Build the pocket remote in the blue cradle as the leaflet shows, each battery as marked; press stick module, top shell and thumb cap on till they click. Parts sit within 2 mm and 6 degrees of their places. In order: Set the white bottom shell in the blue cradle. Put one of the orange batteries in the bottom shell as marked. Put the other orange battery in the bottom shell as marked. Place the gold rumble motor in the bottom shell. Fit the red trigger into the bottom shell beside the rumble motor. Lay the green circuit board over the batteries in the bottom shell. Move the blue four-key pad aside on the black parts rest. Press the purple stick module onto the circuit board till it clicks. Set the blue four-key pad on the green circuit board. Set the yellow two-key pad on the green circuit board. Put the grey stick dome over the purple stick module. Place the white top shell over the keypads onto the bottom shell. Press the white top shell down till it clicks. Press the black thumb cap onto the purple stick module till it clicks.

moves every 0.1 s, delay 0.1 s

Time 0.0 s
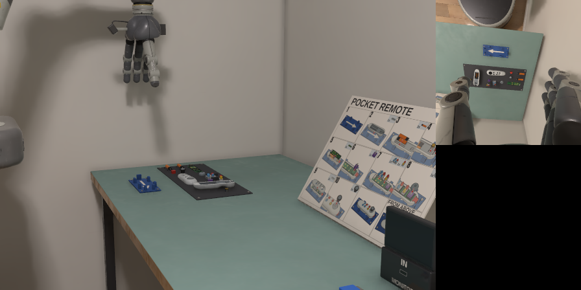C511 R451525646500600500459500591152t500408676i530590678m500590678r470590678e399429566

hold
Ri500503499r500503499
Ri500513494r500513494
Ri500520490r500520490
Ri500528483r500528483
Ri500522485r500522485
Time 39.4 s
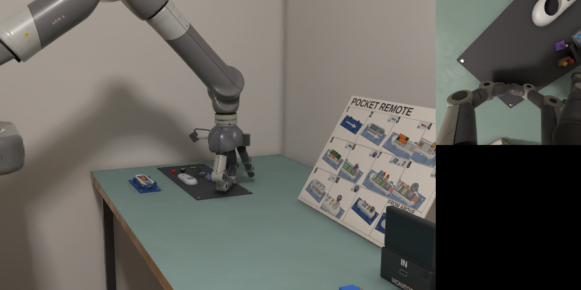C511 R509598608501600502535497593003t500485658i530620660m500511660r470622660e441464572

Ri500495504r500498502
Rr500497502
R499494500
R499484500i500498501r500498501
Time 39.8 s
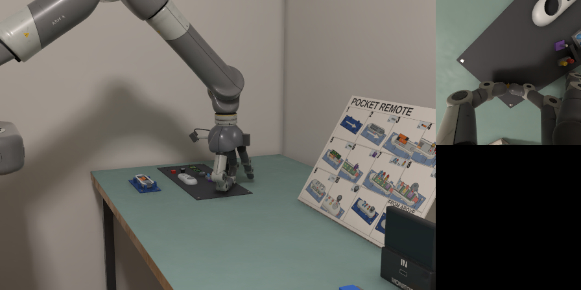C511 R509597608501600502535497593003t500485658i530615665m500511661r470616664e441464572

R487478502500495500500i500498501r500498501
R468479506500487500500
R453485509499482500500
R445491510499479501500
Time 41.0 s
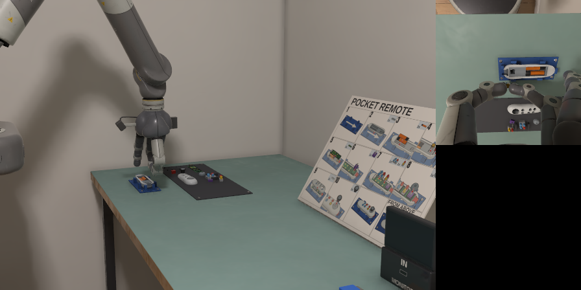C511 R455590617499600502464498593003t500485658i530613666m500511661r470613666e417442570

R494509501
hold
R500500500500500500500
hold
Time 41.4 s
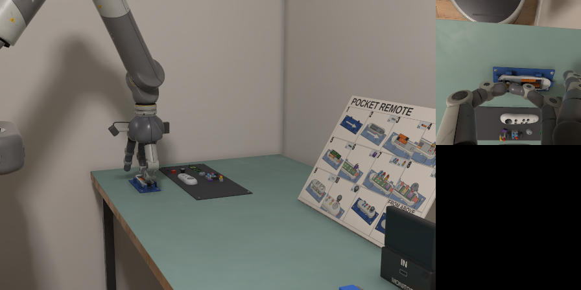C511 R454592617498600502463498593003t500485658i530613666m500511661r470613666e418443572

hold
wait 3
R500502500
R500504500
R500505499
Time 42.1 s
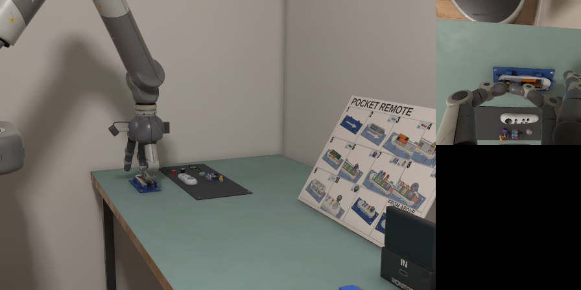C511 R454593617498600502463498593003t500485658i530613666m500511661r470613666e418443572

R500504499
R500503500
hold
R500501500
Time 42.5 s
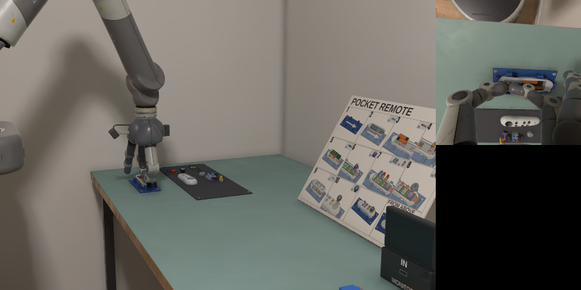C511 R454594617498600502463498593003t500485658i530613666m500511661r470613666e419444572

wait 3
Rt500501499m500498499
Rt500499500m500499500
Rt500498500m500502500
Rt500497500m500503500
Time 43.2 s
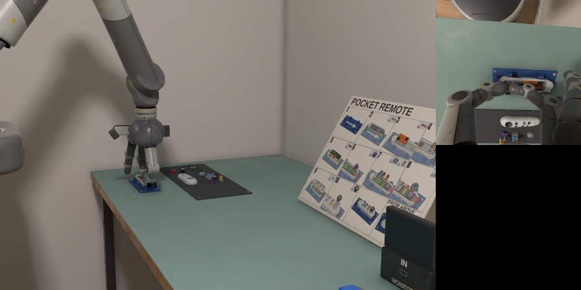C511 R454594617498600502463498593003t500485658i530613666m500511661r470613666e419444572

Ri500503498m500505500r500503498
Rt500499500i500507495m500503500r500507495
Ri500509493r500508494
Ri500508494r500507494
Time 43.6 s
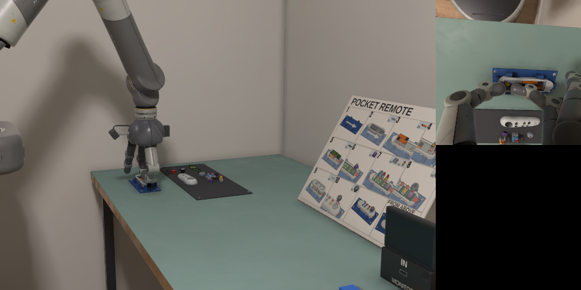C511 R454594617498600502463498593009t500483658i530620661m500515661r470620661e419444572

Ri500505496r500505496
Ri500503498
hold
Rm500500499
Ri500501499
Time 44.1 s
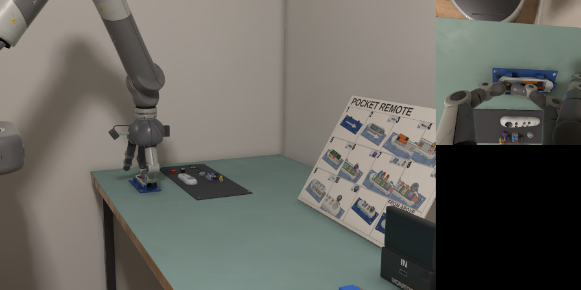C511 R454594617498600502463498593009t500483658i530624658m500515661r470624657e419444572

R501495501t500496500m500504500r500500499
R501487504m500504500
R505486516r500501499
R511493535500501500500
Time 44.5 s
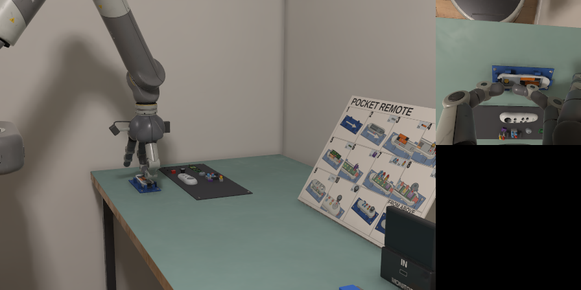C511 R455590620499600502463498593016t500479658i530624657m500518660r470624657e418443572

R515500548499502500500
R516502552499503500500
R516501551500503499500
R516502548501502499500
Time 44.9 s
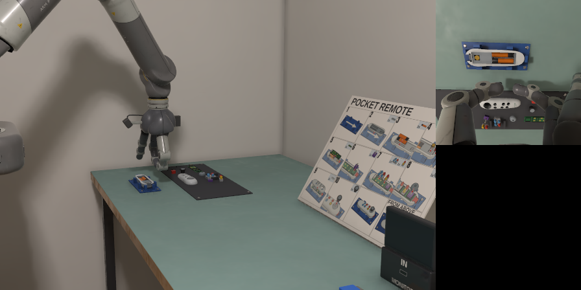C511 R462590642499600501466499594017t500479658i530624657m500519660r470625657e422452584

R514503542501501499500
R511504535501501499500
R507505525
R505506514
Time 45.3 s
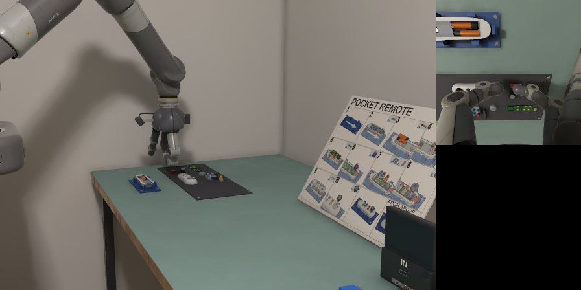C511 R467593659499600501468499595017t500479658i530624657m500519660r470625657e424461593

R503505507
R501502502
hold
R500500499500501500500
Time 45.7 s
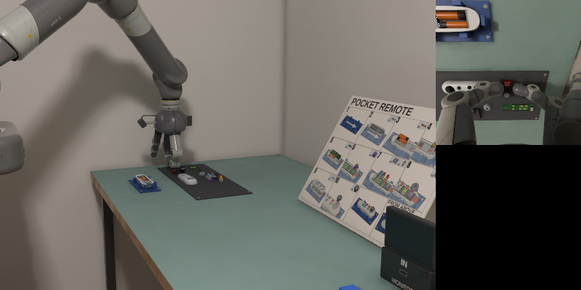C511 R467593660500600501468498595017t500479658i530624657m500519660r470625657e425463594

hold
hold
hold
R500503500
R500506500
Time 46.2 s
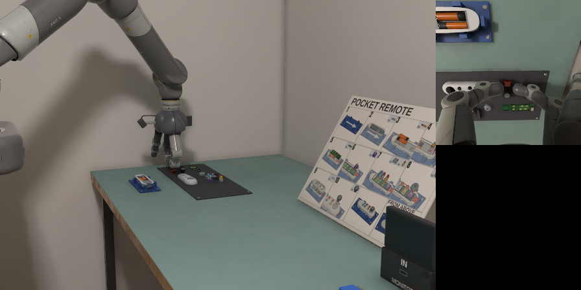C511 R467594660499600501469499595017t500479658i530624657m500519660r470625657e425463595

R500507500500499500500
R500506500
R500505500
R500503500
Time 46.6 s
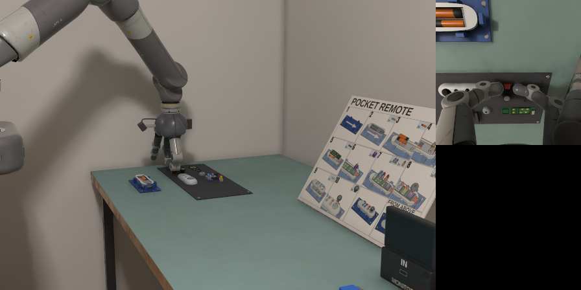C511 R467597660499600501468499595017t500479658i530624657m500519660r470625657e426465595

hold
hold
Rt500506500m500496500
Rt500507500m500495500
Rm500495500
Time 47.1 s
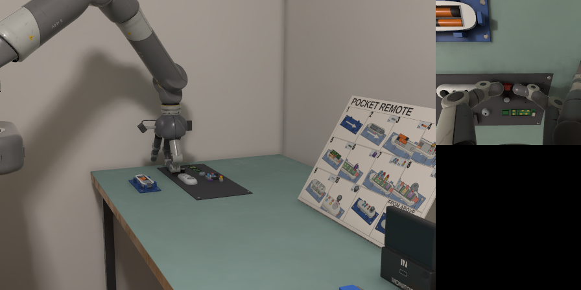C511 R467597660499600501468499595013t500481658i530624657m500517660r470625657e426465595

Rt500505500m500495500
Rt500500499m500498499
Rt500500498i500497503m500497498r500495504
Ri500495504r500493506
Rt500502498i500495504m500496498r500493506
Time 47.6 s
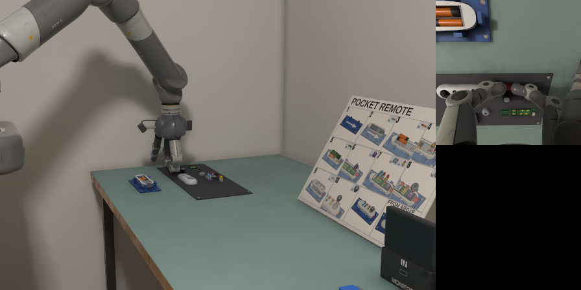C511 R467597660499600501468499595009t500483658i530623658m500515661r470622659e426465595

Ri500496503r500493505
Ri500495504r500495504
Ri500494504r500496503
R500498500t500503499i500496503m500495498
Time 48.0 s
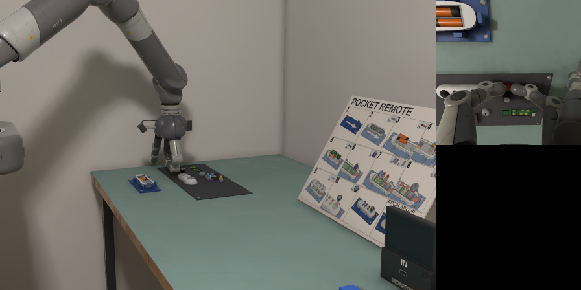C511 R467597660499600501468499595009t500483658i530617663m500515660r470615665e426465595

R500490499501501500500t500505498i500495503m500492496r500496502
R499481495501504499500t500507497i500492505m500489495r500494504
R495480483502515498500i500492505m500489494r500492505
R491486472503527497500t500507496i500492505r500492505
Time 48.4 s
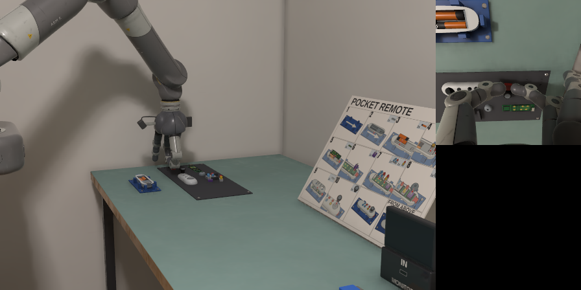C511 R467592658501600503473498596008t500483659i530609668m500514661r470610668e423458592

R490491465503533495500i500492505r500492505
R489495463503534494500i500492505r500492504
R488497464502535494500i500492504r500493503
R489498464501535494500
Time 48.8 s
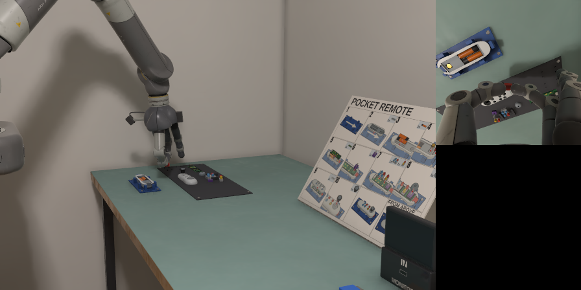C511 R462588641512599505530492595008t500483659i530599675m500514660r470599674e410447588

R489500464500535494500r500496502
R489501464499535494500i500498501
R490501466498533494500
R491502469497531494500
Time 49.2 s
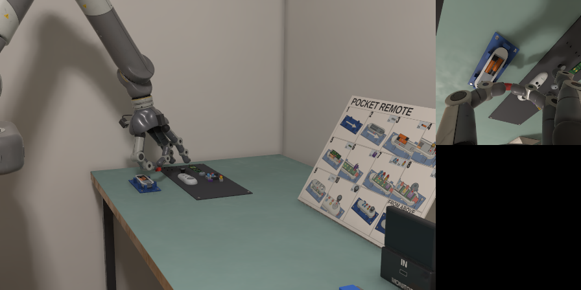C511 R458588627520598498569487571008t500483659i530595676m500514660r470595676e396442590

R492503474497526495500
R494504480497520496500
R496506486497514498500
R498507492498508499500
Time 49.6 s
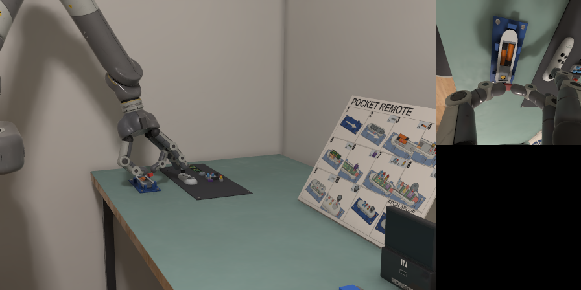C511 R455590616524596487589484542008t500483659i530595676m500514660r470595676e389443595

R500505497
hold
hold
hold
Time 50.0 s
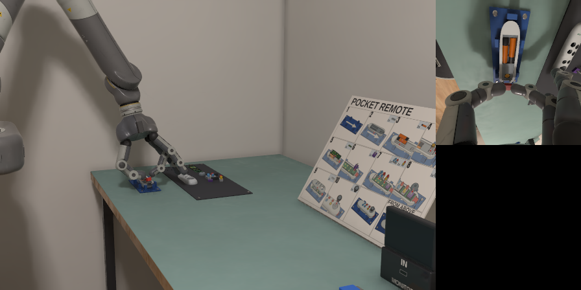C511 R455591614524596484591484539008t500483659i530595676m500514660r470595676e389444596

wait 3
R500502500500499500500
R499503500500498500500
R499504500
R500503500
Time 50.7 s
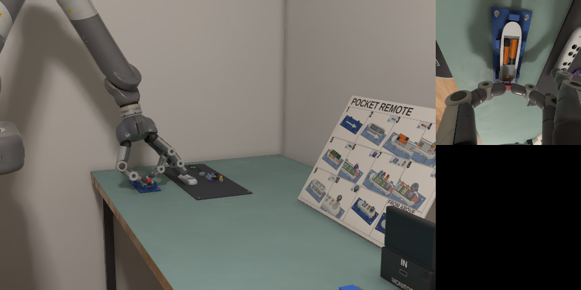C511 R455592615524596485590484540008t500483659i530595676m500514660r470595676e389445597

R500502500
R499501500
R498500500
R498501501501500501500e498500501
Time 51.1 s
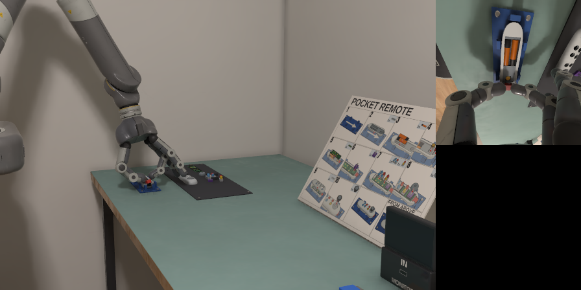C511 R454593615524596485590484540008t500483659i530595676m500514660r470595676e389445597

R500501499504500507500e513498491
R503501497507500512500
R504502496509500514500e537495474
R504503497509500513500
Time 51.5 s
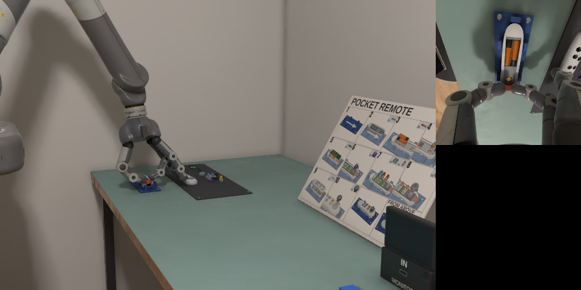C511 R455594614508600495592495539008t500483659i530595676m500514660r470595676e399444591

R502502499506500508500
R502501499503500503500
R500500500
hold
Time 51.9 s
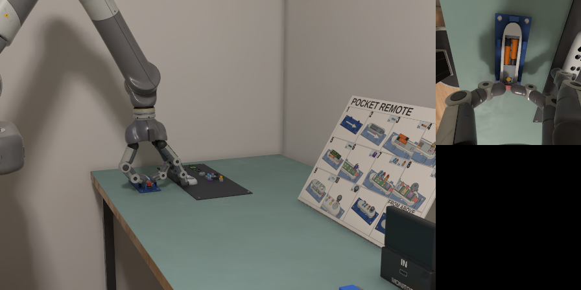C511 R455595614503600498592498539008t500483659i530595676m500514660r470595676e405444587

Rm500490495
Rt500503499m500495498
Rt500499500m500501500
Rt500498500m500502500
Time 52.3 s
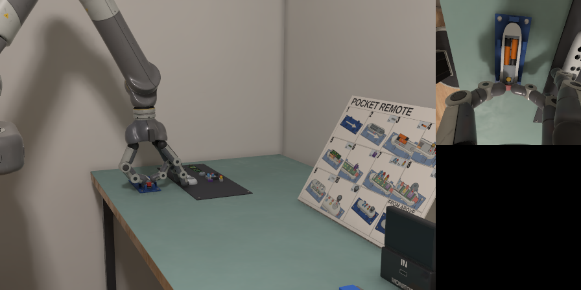C511 R455595614503600499592498539008t500483659i530595676m500514661r470595676e405444587

Rt500496500m500504500
Ri500509496r500509496
Rt500498500i500517491m500502500r500517491
Rt500500499i500518489r500520488
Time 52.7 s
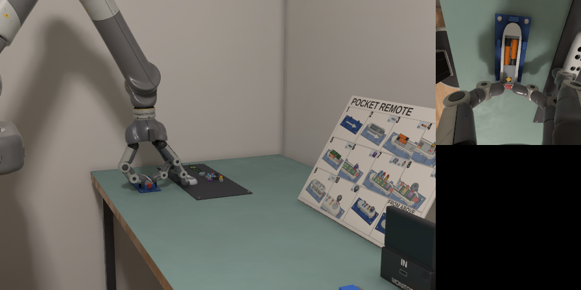C511 R455595614503600499592498539015t500480659i530603673m500518661r470603673e405444587

Ri500515490r500519487
Ri500513490r500513490
Ri500511491r500509493
Rr500505496
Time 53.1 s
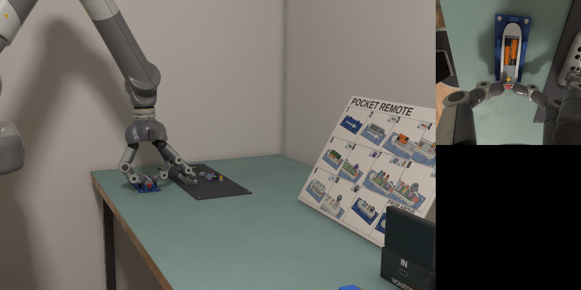C511 R455595614503600499592498539015t500480658i530622659m500518661r470623659e405444587

hold
Rr500501499
Ri500501499
Rr500502498
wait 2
R500498501t500499500
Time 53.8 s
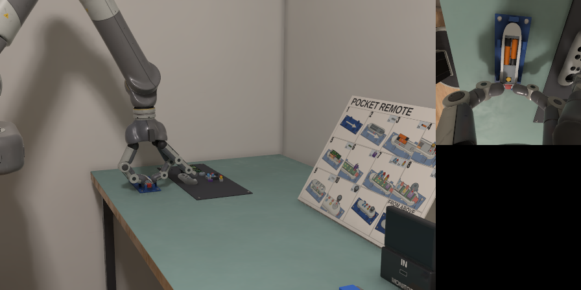C511 R455595614503600499592498539015t500480658i530624657m500518661r470623659e405444587

R502491504t500495500m500505500
R506485511
R514489529
R523496547501501500500
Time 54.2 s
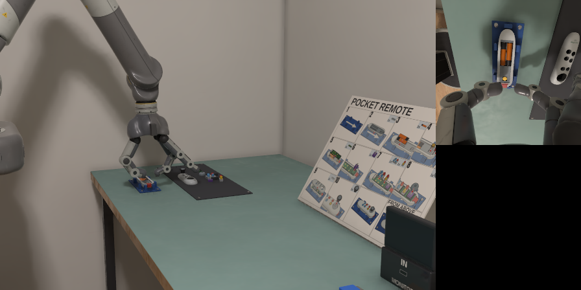C511 R458590620503600499592497539023t500476658i530624657m500522661r470623659e404444588

R527501555
R527501555501500499500m500500499
R527501554502500498500
R527501554
